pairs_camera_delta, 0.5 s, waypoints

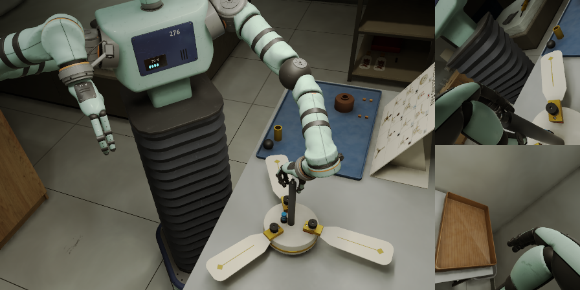R -230 -24 843, 10 73 67, 38 60 -71, 81, tips 13 -10 103, 18 89 104, 3 90 105. L 214 117 1177, 10 73 67, 70 42 -57, 31, tips 12 -17 105, 17 -61 106, 3 -60 105. Base. Camera 1938, -10 -73 -67

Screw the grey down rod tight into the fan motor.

R: position x=+2 y=-2 z=+1 rotation rx=+0.2 ry=-0.1 rz=+0.1 | L: position x=+2 y=-2 z=+1 rotation rx=-6.4 ry=-45.6 rz=-41.6 grip=-1 thumb thumb_x=+0 thumb_y=+0 thumb_z=+0 index index_x=+0 index_y=+0 index_z=+0 middle middle_x=+0 middle_y=+0 middle_z=+0 | base forward=+0 left=+0 turn_left=+0.0
